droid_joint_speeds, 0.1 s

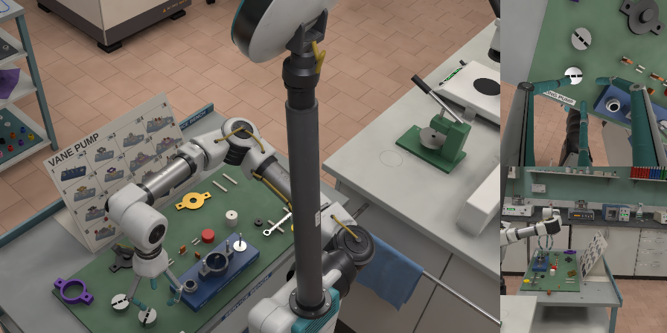R joints 116 5 -86 99 -73 93 8, 384 144 89, 0 -1 -100, -6 -100 1, 58, tips 0 -36 200, 30 18 200, -30 18 200. Torso joints 210. Camera -281 596 1375, 45 -53 -72, -73 -68 5

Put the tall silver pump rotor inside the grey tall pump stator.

[-0.07, -0.10, -0.07, -0.08, -0.08, -0.07, 0.00, 0.67, 0.000, 0.000, 0.000, 0.000, 0.000, 0.000, 0.000, 0.000, 0.000, 0.000]
